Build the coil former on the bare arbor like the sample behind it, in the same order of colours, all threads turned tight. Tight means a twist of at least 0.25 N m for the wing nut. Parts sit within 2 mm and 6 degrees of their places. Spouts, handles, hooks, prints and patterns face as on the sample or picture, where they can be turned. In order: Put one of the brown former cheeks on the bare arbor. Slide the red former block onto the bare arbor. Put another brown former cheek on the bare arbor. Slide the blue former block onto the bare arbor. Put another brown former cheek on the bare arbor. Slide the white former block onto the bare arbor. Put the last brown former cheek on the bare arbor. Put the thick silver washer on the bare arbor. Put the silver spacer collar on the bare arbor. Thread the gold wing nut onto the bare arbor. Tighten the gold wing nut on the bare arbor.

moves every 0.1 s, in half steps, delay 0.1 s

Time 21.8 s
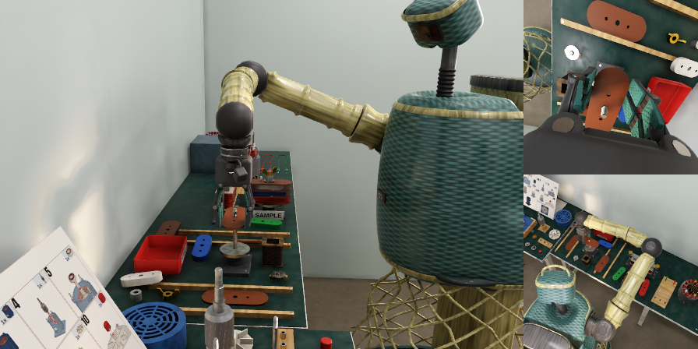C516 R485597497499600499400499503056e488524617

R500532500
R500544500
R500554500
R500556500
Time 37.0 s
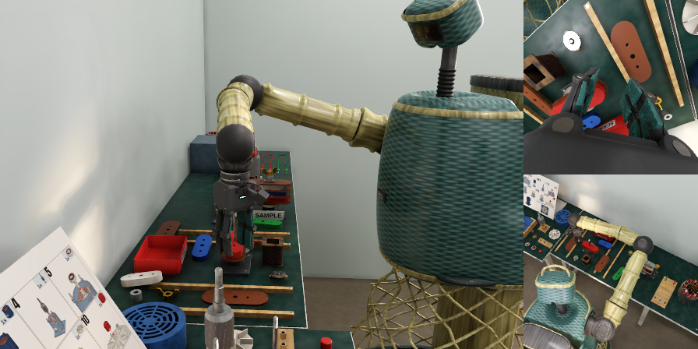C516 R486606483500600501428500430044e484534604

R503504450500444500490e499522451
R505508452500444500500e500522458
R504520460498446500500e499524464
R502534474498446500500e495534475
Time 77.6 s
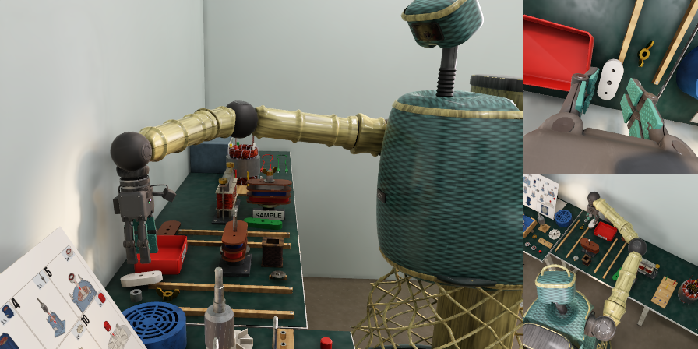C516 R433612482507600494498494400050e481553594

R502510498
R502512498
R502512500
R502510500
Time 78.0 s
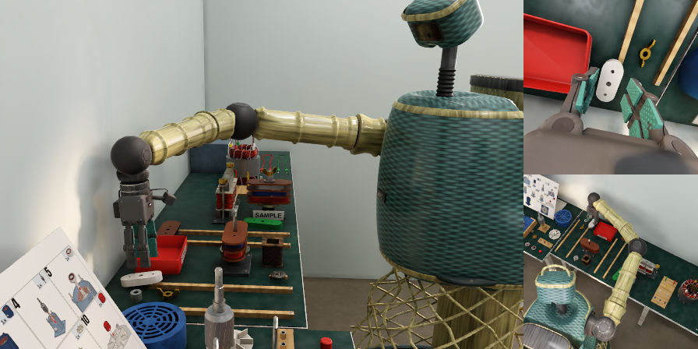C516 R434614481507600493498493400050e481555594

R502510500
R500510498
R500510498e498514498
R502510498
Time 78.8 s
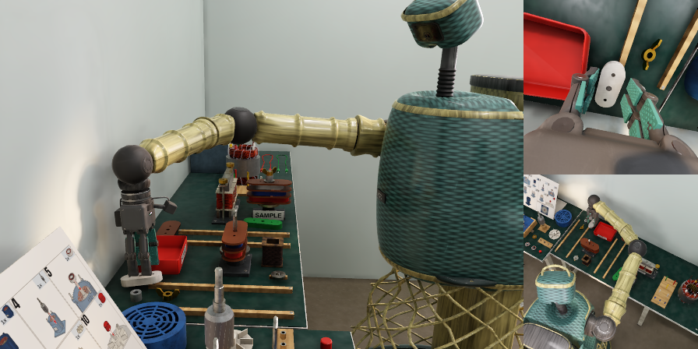C516 R434619481507600493498493400050e480558594

R502512498
R500510498
R500508500
R500508500
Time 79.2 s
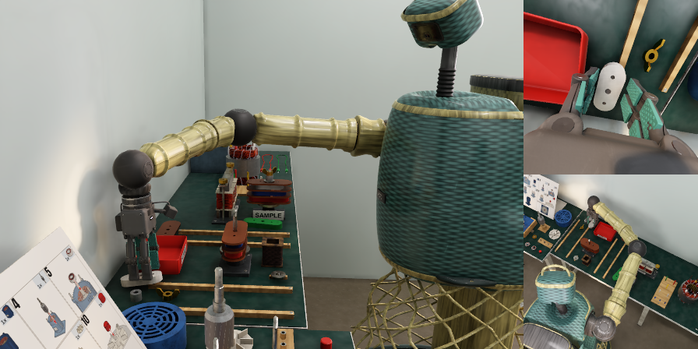C516 R434622481507600493498493400050e480559594

hold
hold
hold
hold
R502504500
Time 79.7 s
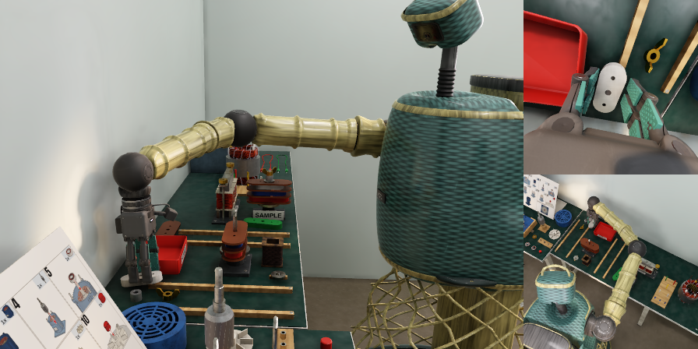C516 R434623481507600493498493400050e480560594

R502510500500498498500
hold
R500502500500500500500
hold
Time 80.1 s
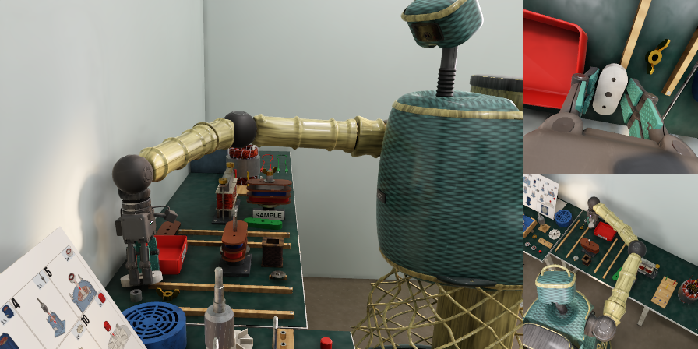C516 R434624481508599493498494400050e480561594

R500500500500500500479
hold
hold
hold
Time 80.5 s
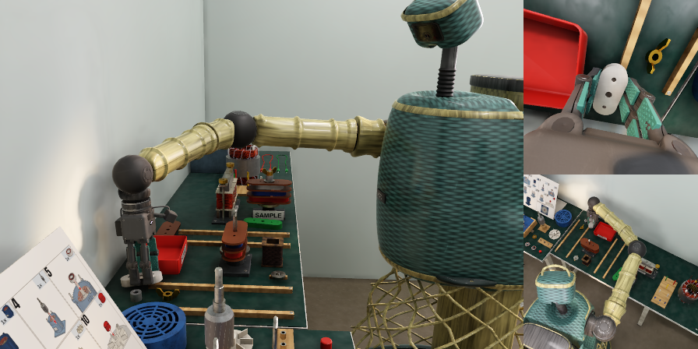C516 R434624481508599493498493400043e480561594

hold
hold
R500488500
R498474502
R498462502
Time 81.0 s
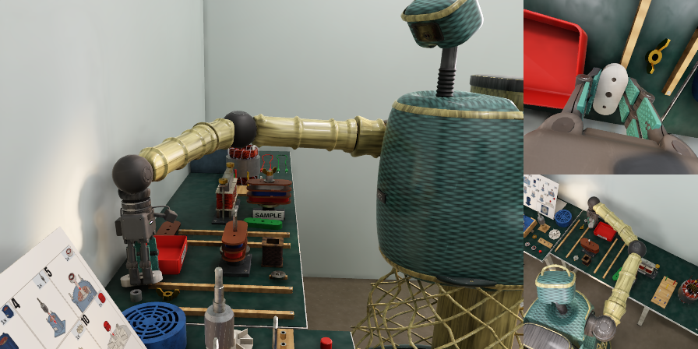C516 R434624481508599493498494400042e480560594

R498456502
R499454504500502500500
R505454507500508500500
R524458514504520499500
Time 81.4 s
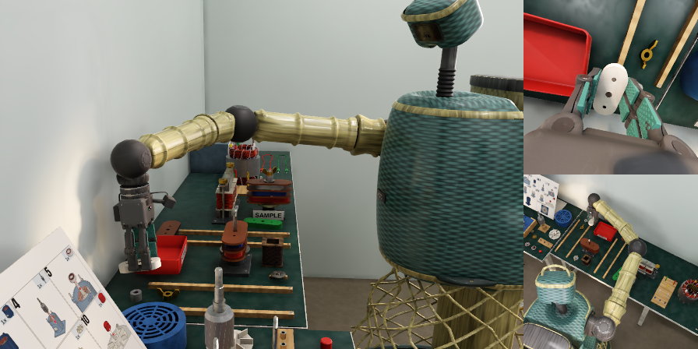C516 R434615481508599493498493400042e481556595

R544460518506532499500
R555460524506544499500
R562458529508550497500
R567458528508552497500
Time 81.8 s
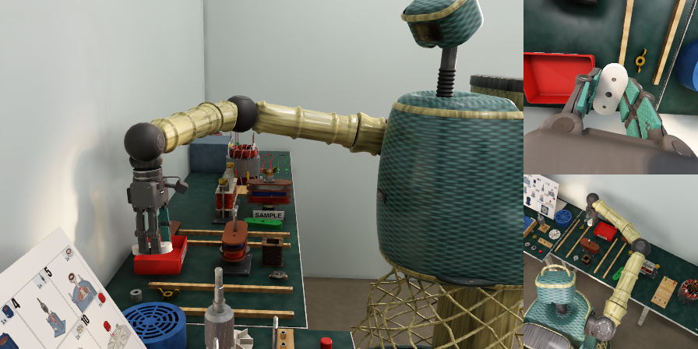C516 R442606485506600495475497403042e481548601

R565458527508552497500
R566458530508552497500
R564458529508552499500
R567456528508552499500
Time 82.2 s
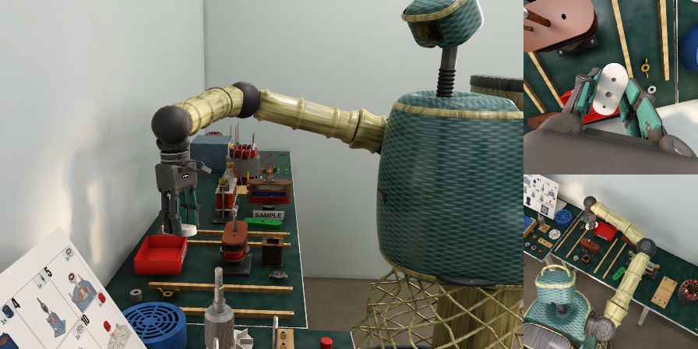C516 R456597492506600499440503420042e483538609

R567456528510552499500
R565458527510552499500
R563460527508552501500
R559468527508552501500
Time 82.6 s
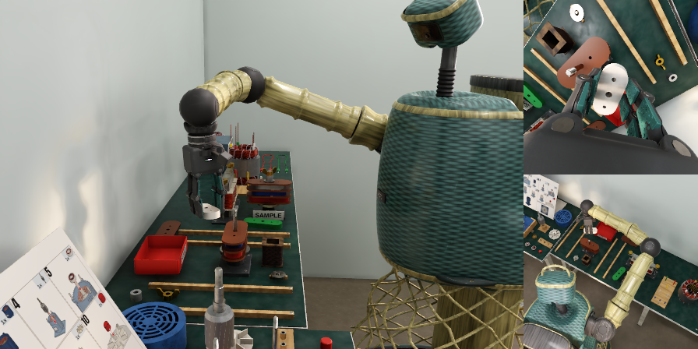C516 R471588498506600503414506450042e486527615

R555478524508550501500
R544494518508546501500
R531506512508542501500e508482503
R517512508506530503500
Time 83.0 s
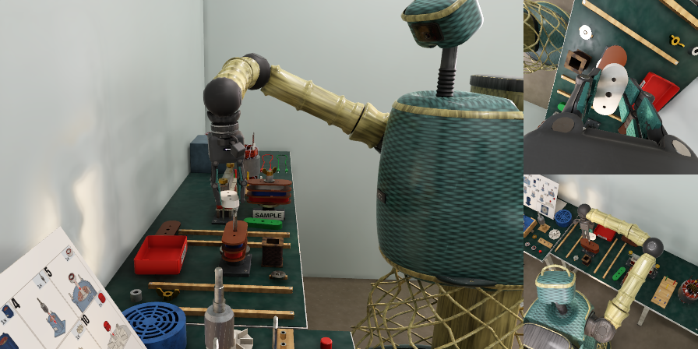C516 R483583503506600506401506486042e490517619

R508514503504518503500
R502508500500508500500
hold
hold
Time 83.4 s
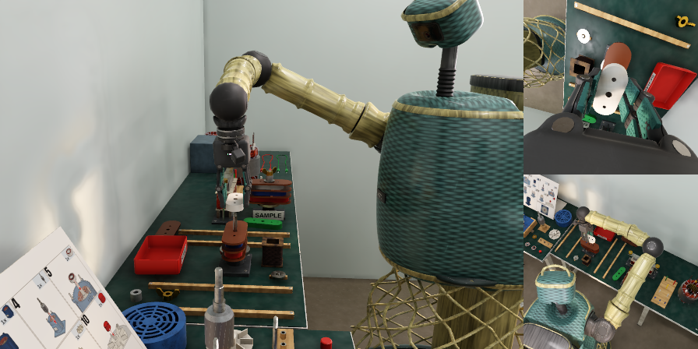C516 R485586504505600508400505502042e491516619

hold
hold
R500504498
R500508500
R500510500
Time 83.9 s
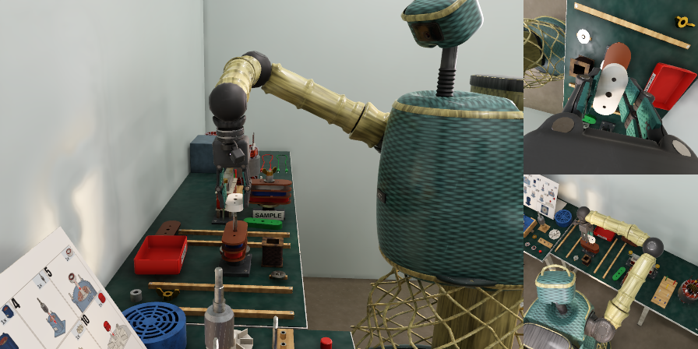C516 R485586504506600508400506502042e491516619

R500510500
R500510500
R500510500
R500510500
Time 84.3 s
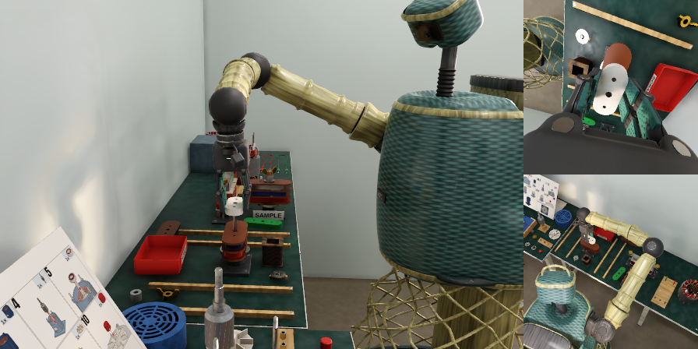C516 R485589504506600508400506502042e490517619

R500512500
R500510498
R502510498
R502510500
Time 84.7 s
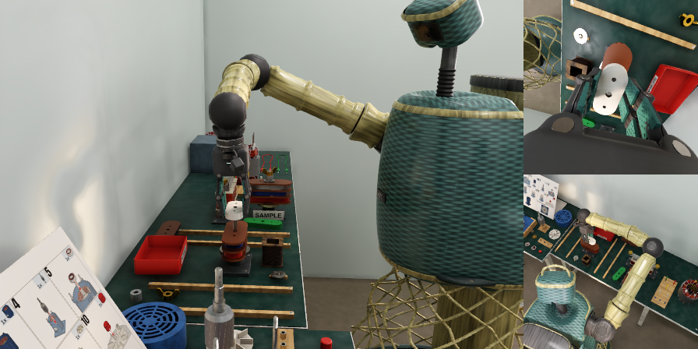C516 R484591504506600508400506502042e490518619

R500510500
R500510500
R500512500
R500500500
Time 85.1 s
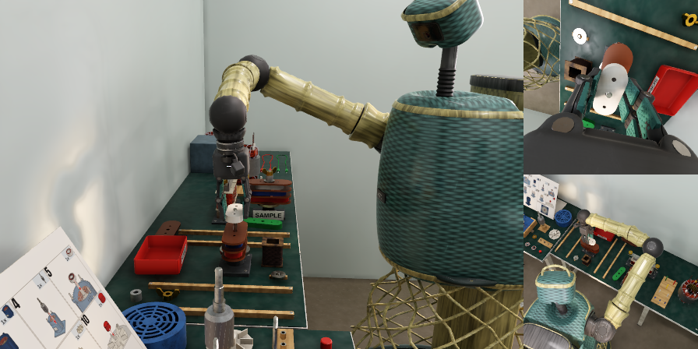C516 R485593504506600508400505502042e490519619

hold
hold
hold
hold
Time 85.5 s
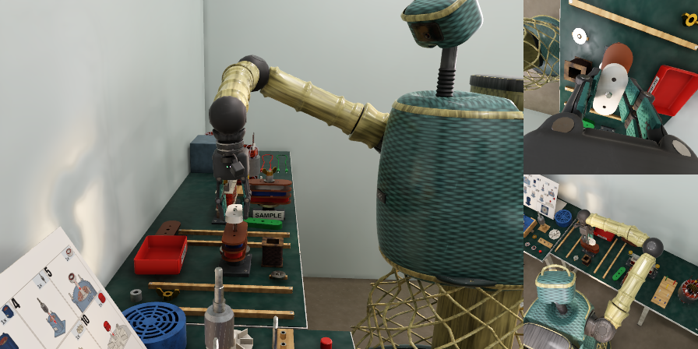C516 R485593504506600508400506502042e490519619

hold
R503500496
hold
R500500500
R497500504500500500500
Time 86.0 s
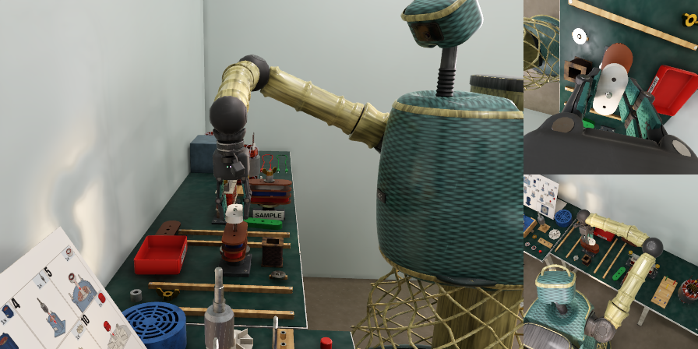C516 R485593504505600508400505502042e490519618

R499500504
R504500503
R502500498
R497500495
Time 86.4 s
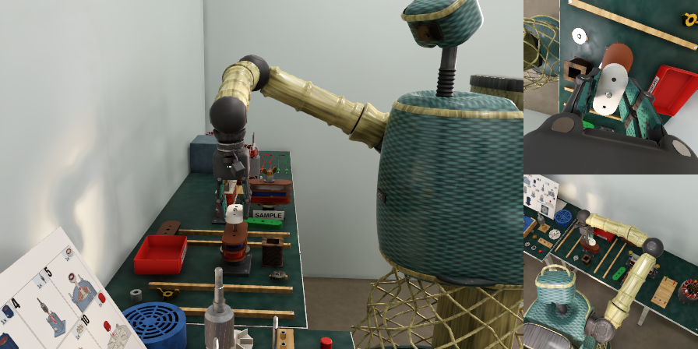C516 R485593504505600507400505502042e490519619

R498500498
R502502500
hold
hold
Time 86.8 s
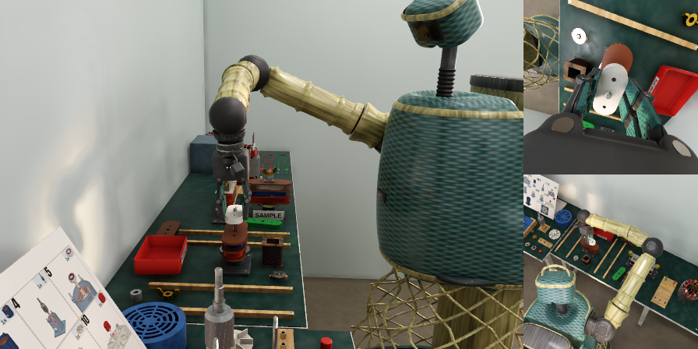C516 R484594504505600508400505502042e490519618

hold
R500508500
R500516500
R500522500
R500524500
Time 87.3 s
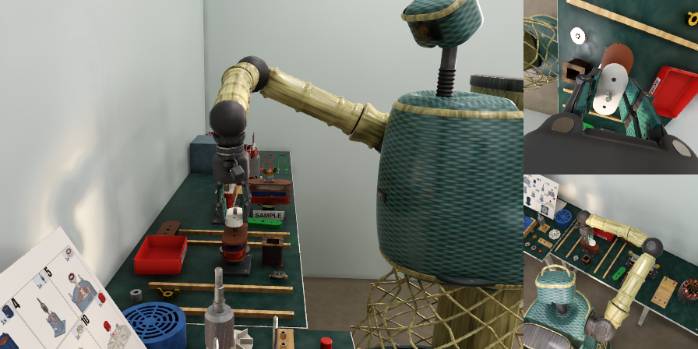C516 R484596504505600508400505502042e489520618

R500526500
R502524500
R502520500
R500514500
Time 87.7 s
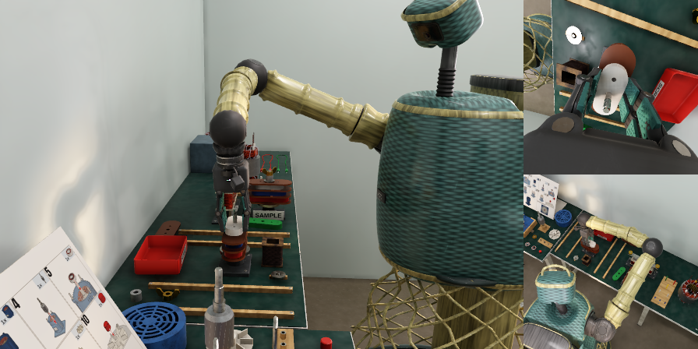C516 R484601504505600508400505502042e488522618

hold
hold
hold
R502500498500500500511
hold
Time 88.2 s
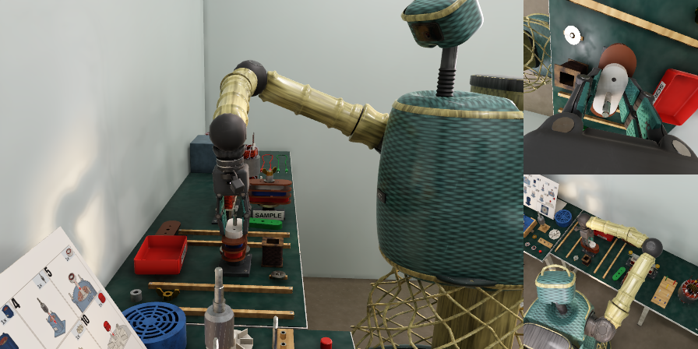C516 R484603504505600508400505502042e488523618

R500500500
hold
R500494500
R500482498
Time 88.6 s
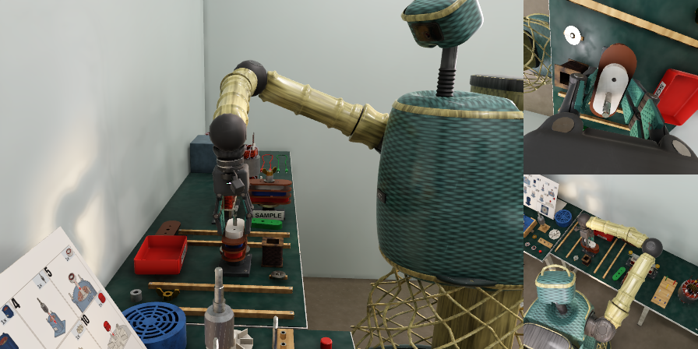C516 R484603504506600508400505502053e488523618

R498460498
R498434498500500502500
R491420507498502502500
R476424527498502502500
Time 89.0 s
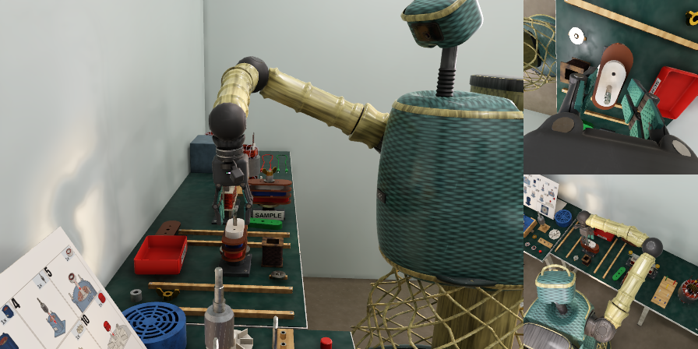C516 R484594504505600508400505502053e490519618

R459456549498500502503
R444498565498500502500e501518565
R437530574498500502500
R437542576498500502500
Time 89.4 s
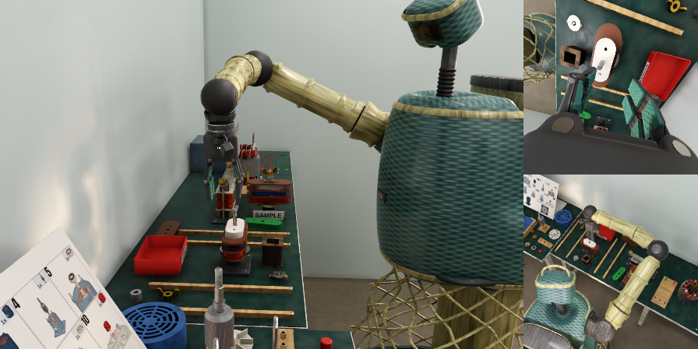C516 R476585513503600506400503502056e492517629

R437542574498500502504
R437542572
R437544572500500502500
R439544572
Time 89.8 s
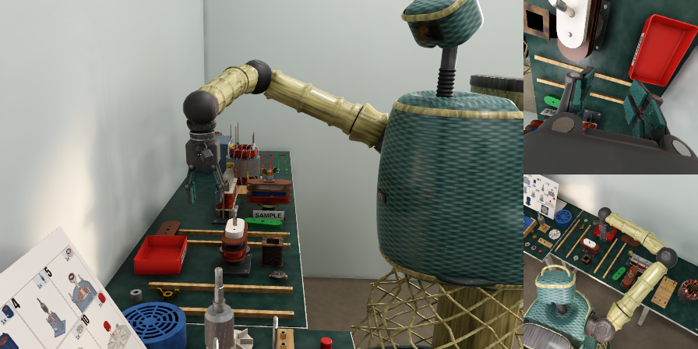C516 R464593528503600504400503502060e492524643

R439542574497502504503
R437542574
R437542574498500502500e507538550
R437542572e507538548
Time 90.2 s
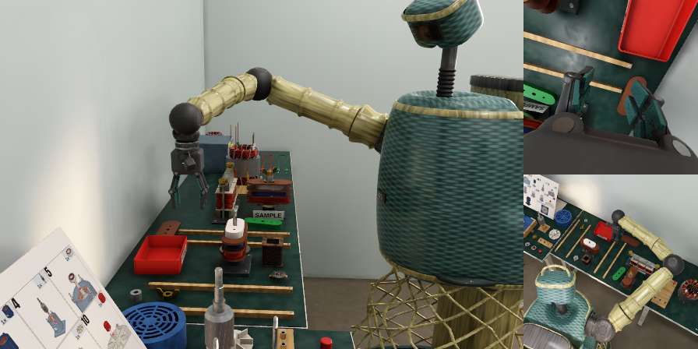C516 R448604546501600502400501503063e494531655

R442546568500500502503
R446548563499502504500
R456552552
R468552540500500502500
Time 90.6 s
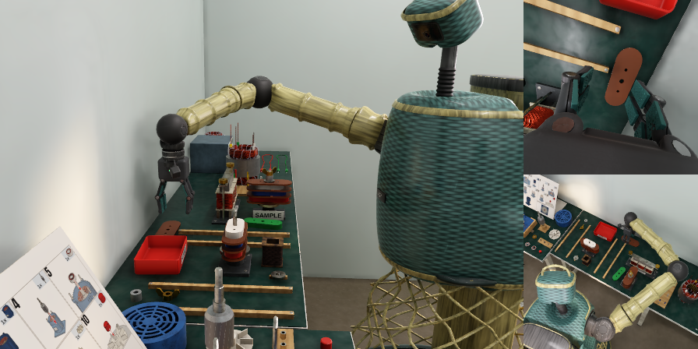C516 R435614561500600501400500503066e495539664

R480546523
R490536511
R497520504
R500508500
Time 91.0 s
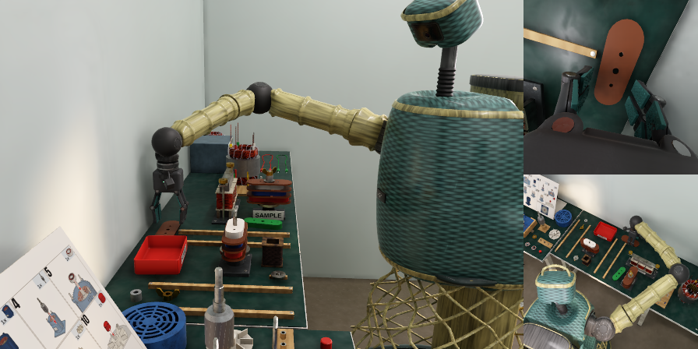C516 R430624567500600501400500503066e495544666

hold
hold
R500498498
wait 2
R500498498
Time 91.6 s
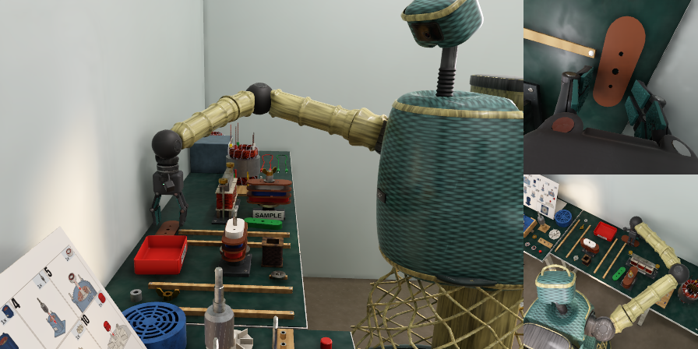C516 R430625567500600501400500503066e495544666

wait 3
R500508498498500500500
R500516498
R500520500
R500516500
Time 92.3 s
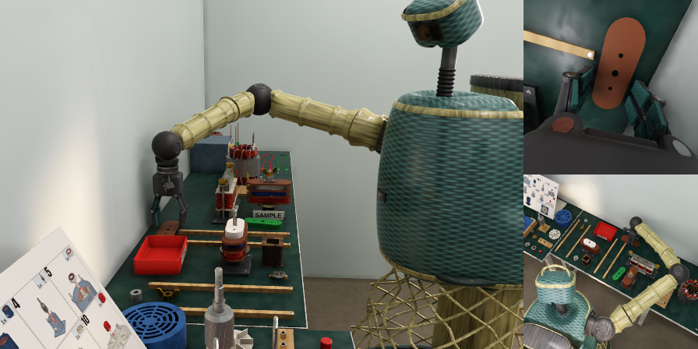C516 R430626567500600500400500503066e495545666

R500508500
hold
R500500500500498500485
hold
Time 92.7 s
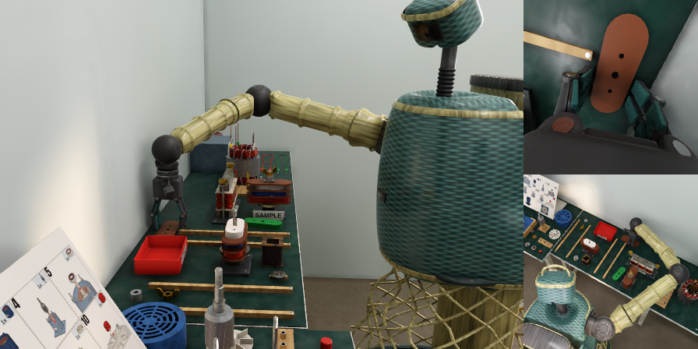C516 R430629567500600500400500503066e494546666

hold
R500502500
hold
R500500500500502500492
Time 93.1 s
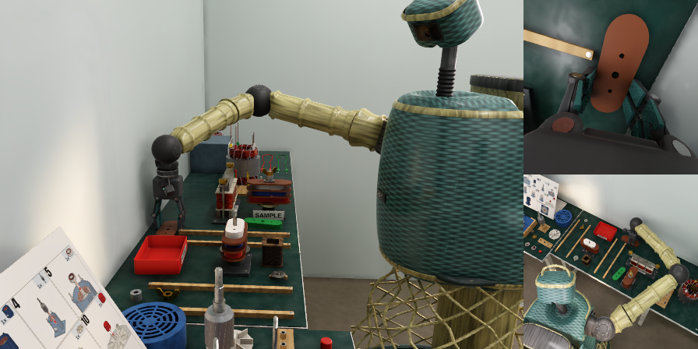C516 R430629567500600500400500502056e494546666

hold
hold
R500488498
R502470498
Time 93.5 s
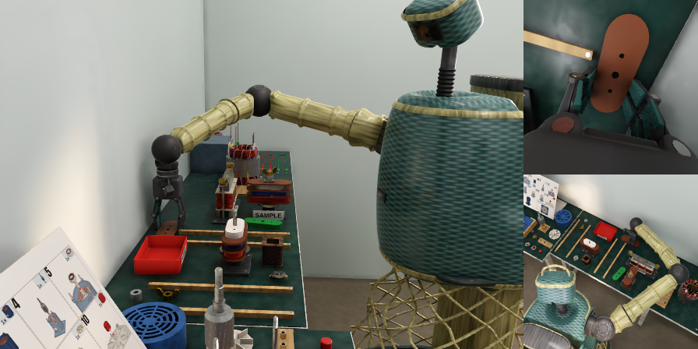C516 R430629567500600500400500503056e494546666

R505442495e507480505
R512424490
R531424468
R554434445500498500500
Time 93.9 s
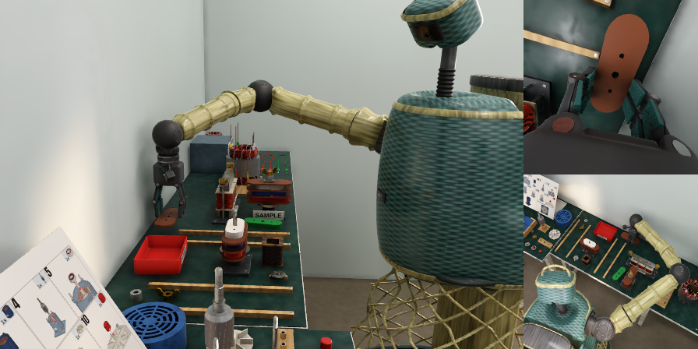C516 R432616566500600499400500503056e496542667

R566442433
R569448431
R571452429
R571454429e493472463
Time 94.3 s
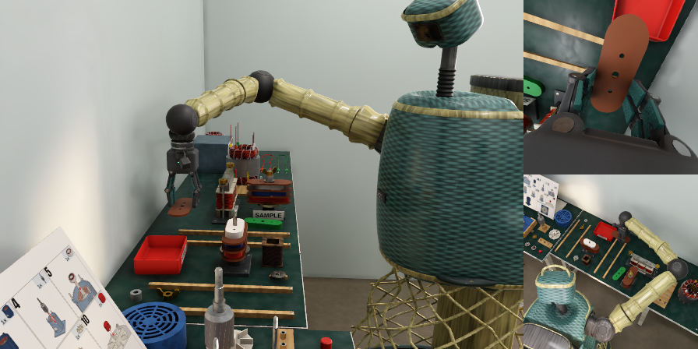C516 R444605553499600500400499502056e496533661

R571452429
R571456429
R571456429
R571456427
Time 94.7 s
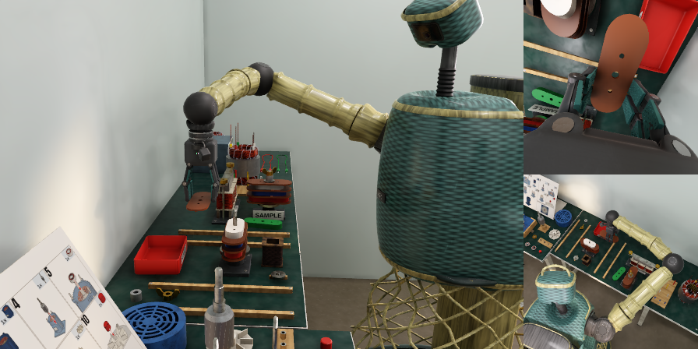C516 R462594536499600500400499502056e495526653

R573460428500500500500
R573466428
R569478431e494480445
R561492440
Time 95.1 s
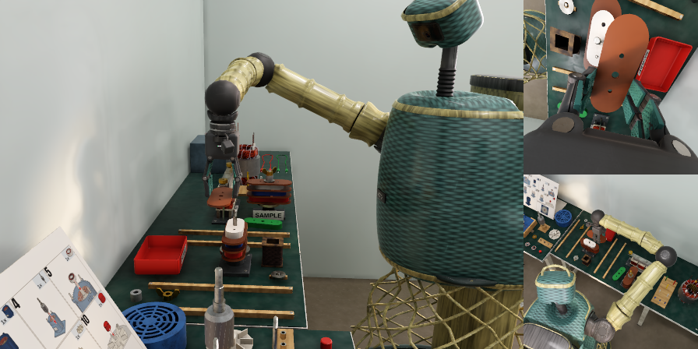C516 R477586520499600500400499502056e494517640

R540508459
R521516481
R507514495
hold
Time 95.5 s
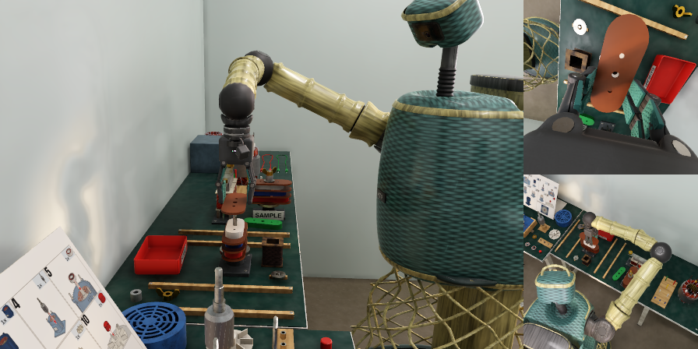C516 R485587512499600500400499502056e493516632

hold
hold
R500500500
R500504500
R500508498500498500500
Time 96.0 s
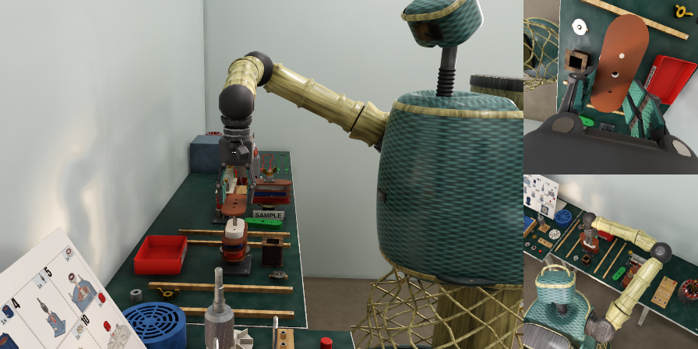C516 R485588512499600500400499502056e493516632

R500510498
R500512500
R502512500
R500500500
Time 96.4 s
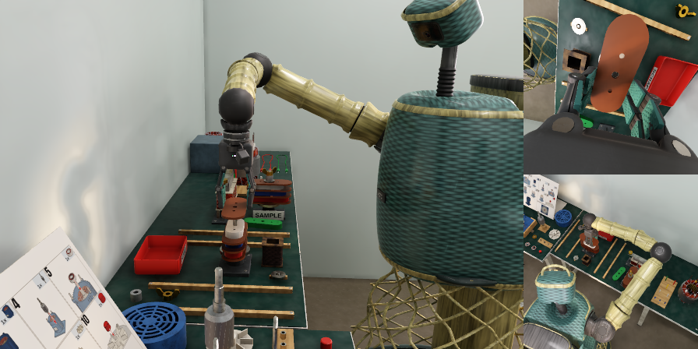C516 R485590512499600500400499501056e492517632

hold
hold
hold
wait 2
R502498500
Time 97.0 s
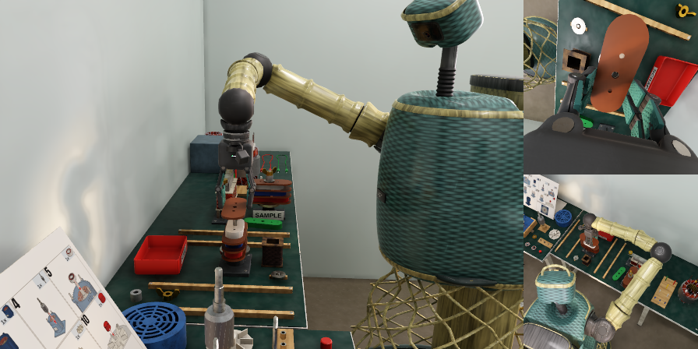C516 R485590512499600500400499501056e492517632

R504500499
hold
R500502500
R497502504
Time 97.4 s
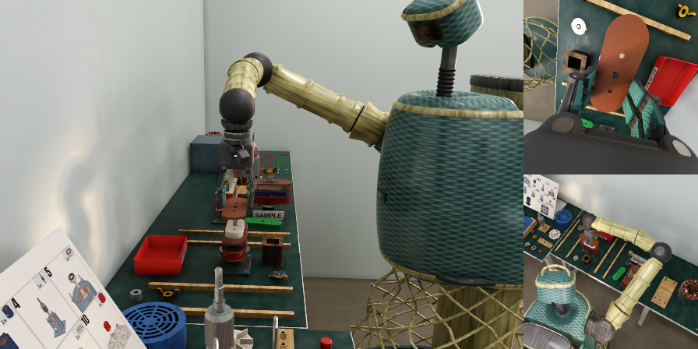C516 R485590512499600500400499502056e492517632

R499502504
R504500501
R502500498
R497500495
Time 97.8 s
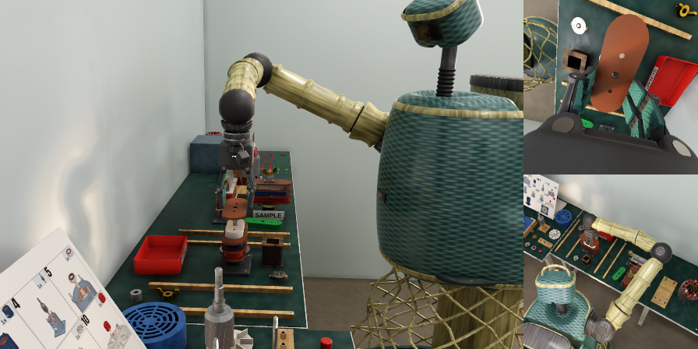C516 R485590513499600500400499502056e492517632

R499500496
R502502500
R502502500498500500500
hold
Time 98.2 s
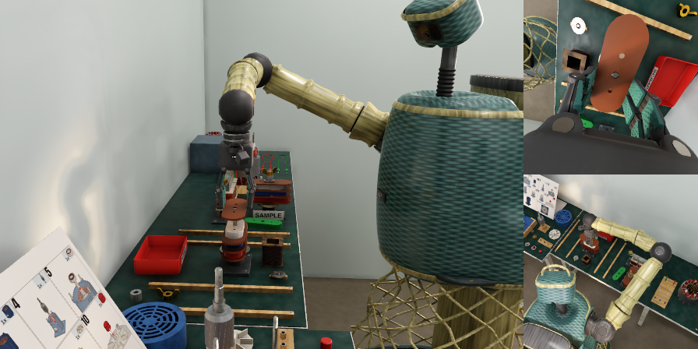C516 R485591512500600500400500501056e492517632

hold
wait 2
R502502500
R502506500
R500508500
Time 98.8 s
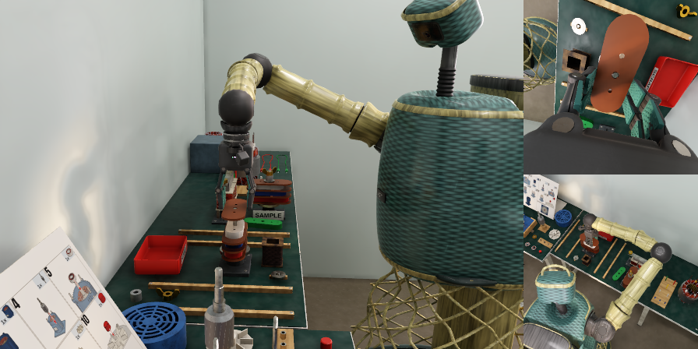C516 R485591512500600500400500501056e492518632

R500510500
R500510498
R500510498
R500510500
